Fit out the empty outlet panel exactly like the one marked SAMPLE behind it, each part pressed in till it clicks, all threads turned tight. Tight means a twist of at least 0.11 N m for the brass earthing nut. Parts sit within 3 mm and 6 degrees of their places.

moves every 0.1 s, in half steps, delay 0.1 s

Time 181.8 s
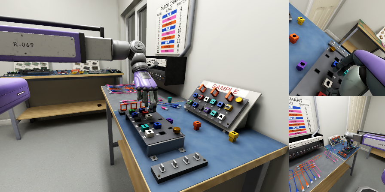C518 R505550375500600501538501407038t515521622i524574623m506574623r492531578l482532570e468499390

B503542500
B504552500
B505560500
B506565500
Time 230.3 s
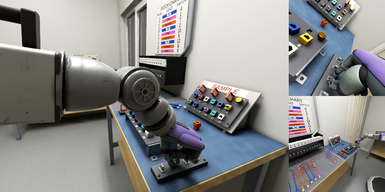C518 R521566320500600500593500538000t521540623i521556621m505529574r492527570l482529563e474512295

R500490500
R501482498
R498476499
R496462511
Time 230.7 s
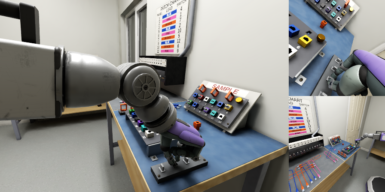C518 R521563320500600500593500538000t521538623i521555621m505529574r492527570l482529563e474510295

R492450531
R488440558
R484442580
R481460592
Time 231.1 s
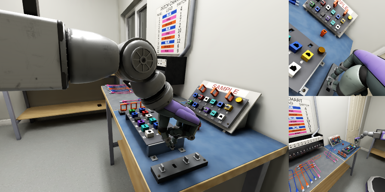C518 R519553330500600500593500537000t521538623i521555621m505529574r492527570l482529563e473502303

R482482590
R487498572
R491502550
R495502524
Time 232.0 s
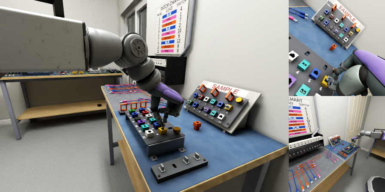C518 R516552346500600500593500538000t521538623i521555621m505529574r492527570l482529563e472500317

R504504500495496517500
R506506500494496521500
R504504500
R501502498
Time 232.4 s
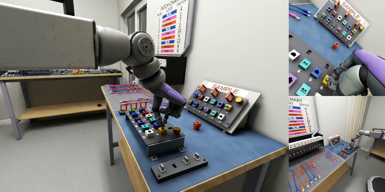C518 R516553347490599497591510539000t521538623i521555621m505529574r492527570l482529563e478499319

R499502497
hold
hold
R498500499
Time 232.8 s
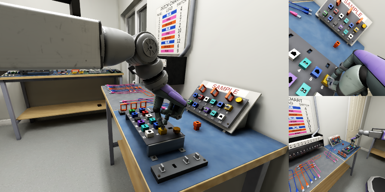C518 R517553347490599497591511539000t521538623i521554621m505529574r492527570l482529563e478500319

hold
hold
R499504497
R499508497
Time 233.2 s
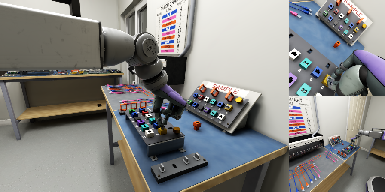C518 R516553347490599497591511539000t521538623i521554621m505529574r492527570l482529563e477500319

R501512498
R501510498
hold
R498506499t499505499i500502501
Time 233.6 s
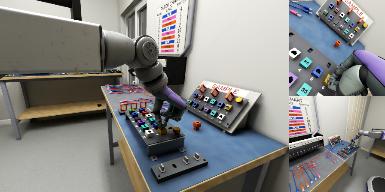C518 R517555347490599497591511539000t521537623i521553621m505529574r492527570l482529563e478501319

Rt500508497
Rt501510497
Ri499502501
R501506498t502509496
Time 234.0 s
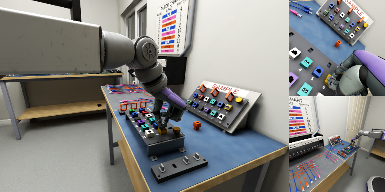C518 R516555347490599497591511539000t521540622i521556621m505529574r492527570l482529563e478501319

R501514498
R501520498
R501524498
R501526498t504507497
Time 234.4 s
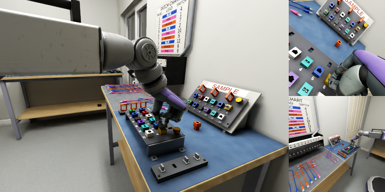C518 R516556347490599497591510539000t521541621i520558622m505529574r492527570l482529563e478502319

hold
R503516499t505509497
R501500498
R501494498t503506498
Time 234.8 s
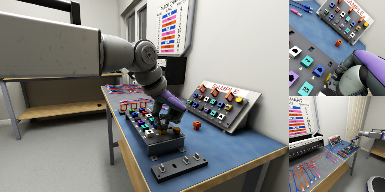C518 R516557347490599497591510540000t523538622i520560622m505529574r492527570l482529563e478503319

R501494498i500498500
Rt500506498
Rt499506498
Rt498507498
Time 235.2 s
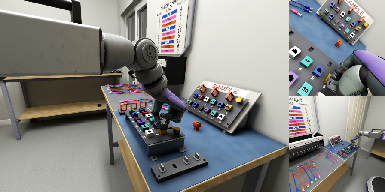C518 R516556347490599497591511539000t524538622i521560622m505529574r492527570l482529563e477502319

Rt499496500i500502500
Rt501496500
R501498498t503497499
Rt502496499i500502500
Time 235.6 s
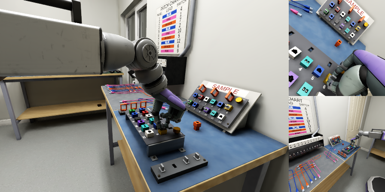C518 R516556347490599497591511539000t523535622i521562623m505529574r492527570l482529563e478502319

Rt499495500
Rt497495501i500502500
Rt497497501i500502500
hold
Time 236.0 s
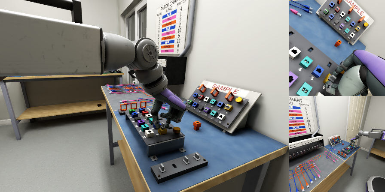C518 R517556347490599497591511539001t523530622i521564623m505529574r492527570l482529563e478502319

hold
Rt499500500
hold
Ri500499500
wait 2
R496488499504502489500i500501500
R494480500506502479500
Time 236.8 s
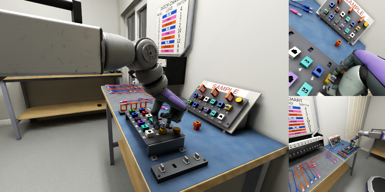C518 R517556347490599497591510539002t521529622i521564623m505529574r492527570l482529563e477502319

R494482500505502481500
R496492499
Ri500499500
hold
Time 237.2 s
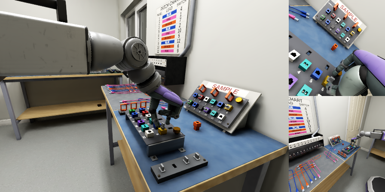C518 R516554347500600500592500538003t521529622i521565623m505529574r492527570l482529563e472502318

hold
Rt499505500i501496499
Ri501495499
Rt499505500
Rt500505500
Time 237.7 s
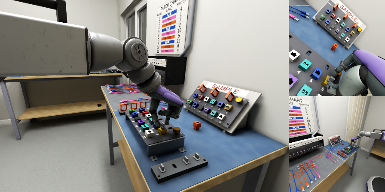C518 R516554347500600500592500538000t520533622i521560622m505529574r492527570l482529563e472502318

Rt501506500i500498500
Rt501506499i500498499
Ri500496499
Ri500496499
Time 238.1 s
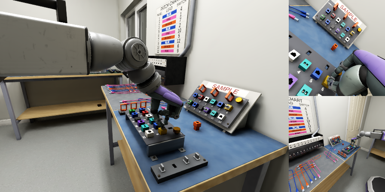C518 R516554347500600500592500538000t521540622i521558622m505529574r492527570l482529563e472502318

Rt500502500i500498500
Rt501503499i499498499
Rt501505499i499496499
Rt501506498
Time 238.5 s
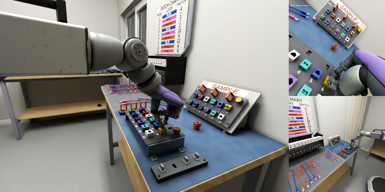C518 R516554347500600500592500538000t521540622i521557621m505529574r492527570l482529563e472502318

Rt501506498
hold
R497498497
R498498495
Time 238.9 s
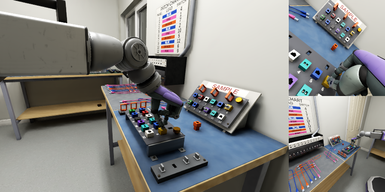C518 R516554347500600500592500538000t521541622i521557622m505529574r492527570l482529563e472502318

hold
hold
hold
R499514497
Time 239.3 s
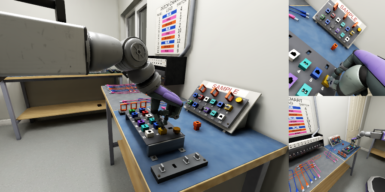C518 R516554347500600500592500538000t521541622i521557622m505529574r492527570l482529563e472502317

R499528497
R499530497
R501526498t502505498
Rt503502500
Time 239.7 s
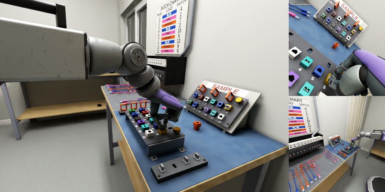C518 R516556347500600500592500538000t521542621i521557622m505529574r492527570l482529563e472504317

R502520501t504502500
R502510501i500496499
R502498501
R502496501
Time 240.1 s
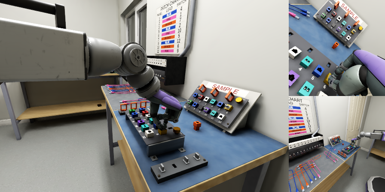C518 R516556346500600500592500538000t522542621i521557622m505529574r492527570l482529563e472504317

Rt503502499
Rt503504498i500498499
Rt502504498
hold
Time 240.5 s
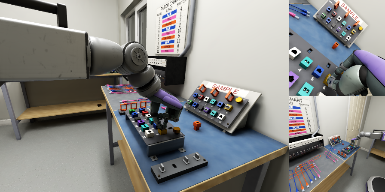C518 R516556347500600500592500538000t524540622i521557622m505529574r492527570l482529563e472504317

Rt503495500i499502500
hold
Rt503494500
Rt498494501i500504501
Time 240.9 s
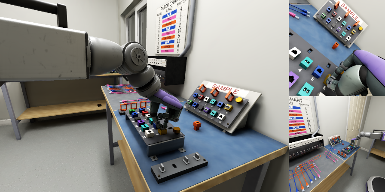C518 R516556347500600500592500538000t526536622i520558622m505529574r492527570l482529563e472504317

Rt496494501i501504501
Rt495494501i501504501
Ri500503501
Rt498498500i500503501
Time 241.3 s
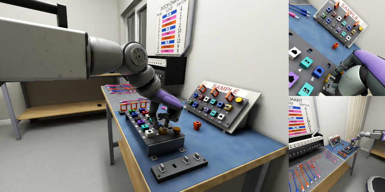C518 R516556347500600500592500538001t522530623i521563623m505529574r492527570l482529563e472504317

Rt499500500
Ri500502500
Ri500502500
hold
Ri500502500
R499496497
R495486496
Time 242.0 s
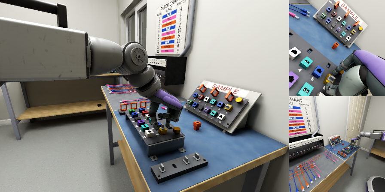C518 R516556347500600500592500538004t521529623i521567623m505529574r492527570l482529563e472504317

R491474496
R483472493
R478478489
R478490489
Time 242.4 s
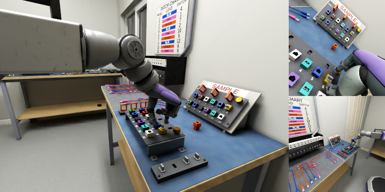C518 R513552346500600500592500538004t521529623i521568623m505529574r492527570l482529563e469500316

R486498492
R493504495
R497506497
R499512497
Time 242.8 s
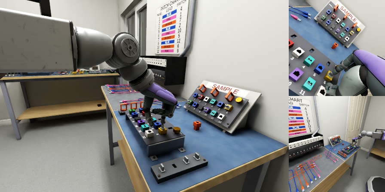C518 R511552345500600500592500538004t521529623i521568623m505529574r492527570l482529563e467501315

R499514497
R499514497i500502500
Ri500501500
R500502500
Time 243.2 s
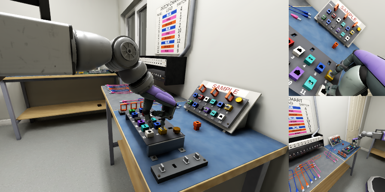C518 R511553345501600500592499538004t521529623i521567623m505529574r492527570l482529563e467502315

R500490500
R499482497
R499478497
R499484497
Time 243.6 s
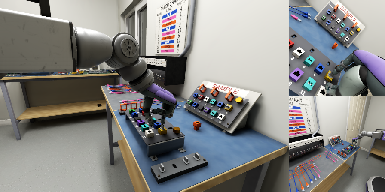C518 R511551345500600500592500538004t521529623i521568623m505529574r492527570l482529563e467500315

hold
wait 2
R497502497
R496508494
R498512495
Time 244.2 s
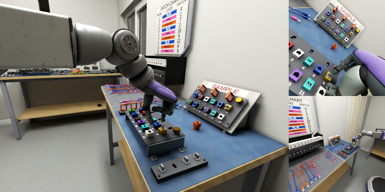C518 R511550345500600500592500538004t521529623i521568623m505529574r492527570l482529563e467500315

R499512497
R499516497
R499520497
R499520497
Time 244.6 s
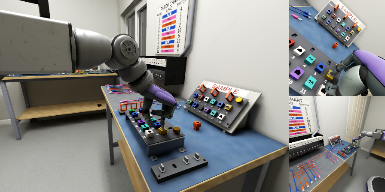C518 R511553345500600500592500538004t521529623i521568623m505529574r492527570l482529563e467502315

hold
R499504497
R499490497
R501482498
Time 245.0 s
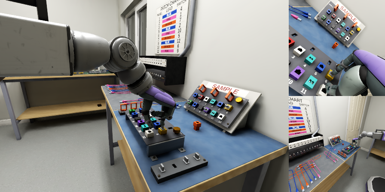C518 R511553345501600500592499538004t521529623i521568623m505529574r492527570l482529563e467502315

R501476498
R499482497
hold
hold
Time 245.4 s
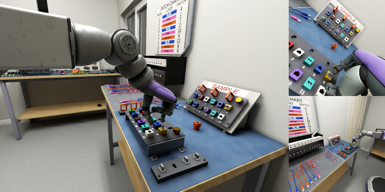C518 R511550345500600500592500538004t521529623i521568623m505529574r492527570l482529563e467499315

hold
R501498477
R501498453
R503502420
R504510401
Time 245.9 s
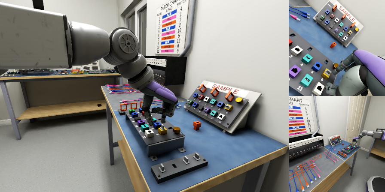C518 R511550339500600500592500538004t521529623i521568623m505529574r492527570l482529563e467499308

R505532394
R505554405500502500500
R503558431
R502550456
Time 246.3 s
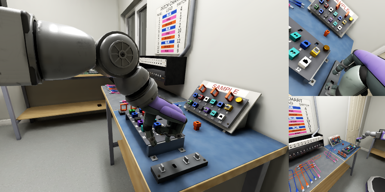C518 R512557321500600500593500538004t521529623i521568623m505529574r492527570l482529563e466506293

R501536477
R499526491
R499520497
R500514500
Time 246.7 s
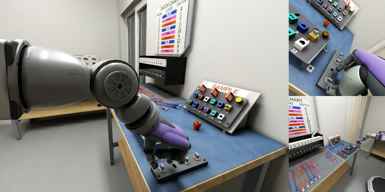C518 R512564317500600500593500538004t521529623i521568623m505529574r492527570l482529563e466511291

R499508497
R499502497
hold
hold
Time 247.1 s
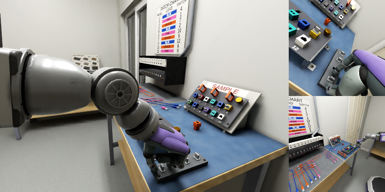C518 R512566317500600500593500538004t521529623i521568623m505529574r492527570l482529563e466512291

Rt499506500i501498500
Ri501495500
Rt499506499
Rt500507499i500495499
Rt501507499i500495499
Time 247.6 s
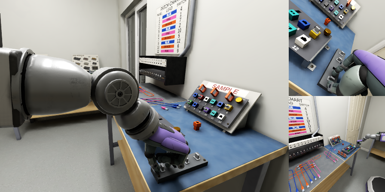C518 R512566317500600500593500538000t520536622i522563623m505529574r492527570l482529563e466512291

Ri500496499
Ri500496499
Rt500501500i500496499
Ri499496499
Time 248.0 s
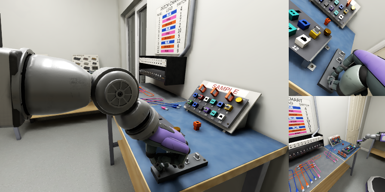C518 R512566317500600500593500538000t521540622i522558622m505529574r492527570l482529563e466512291

Ri499496499
Rt501502499i499496499
Ri500496499
Ri500496499
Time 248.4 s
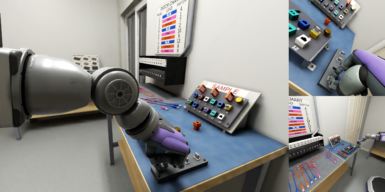C518 R512566317500600500593500538000t521540622i521556621m505529574r492527570l482529563e466512291

R499496497t501503499i500496499
R498490499t501504499i500496499
R498484499
R501480498
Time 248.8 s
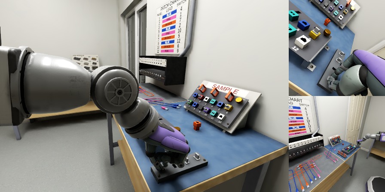C518 R512565317500600500593500538000t521540622i521556621m505529574r492527570l482529563e466511291

R498468506
R491448522
R480432550
R474426578
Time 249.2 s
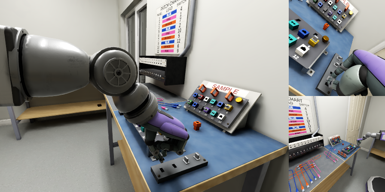C518 R511556322500600500593500538000t521540622i521556621m505529574r492527570l482529563e465504295

R466438603
R460462620
R456488624
R458502619
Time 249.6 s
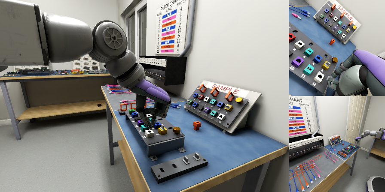C518 R504548343500600499593500537000t521540622i521556621m505529574r492527570l482529563e460497313

R466512598
R476520566
R486518535
R495510513
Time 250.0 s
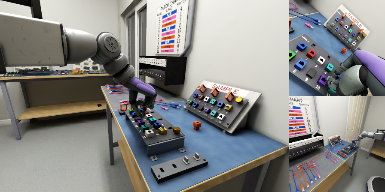C518 R499551358500600500593500537000t521540622i521556621m505529574r492527570l482529563e457500326

hold
hold
R499498497
hold
R501500498500498504500
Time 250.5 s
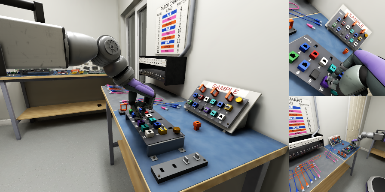C518 R498552359500600500593500538000t521540622i521556621m505529574r492527570l482529563e457500327

R501504498498496510500
R503506499
R501506498499500504500
R499504497
